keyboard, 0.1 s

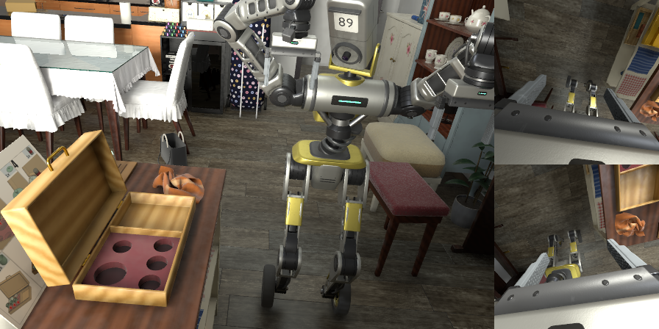R 129 275 960, 0 100 0, -100 0 8, 110. L 498 315 756, 0 100 0, -100 0 8, 110. Base. Camera 726, 3 48 87, 100 -6 0

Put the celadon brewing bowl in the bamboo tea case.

B 23 -1 -3.3
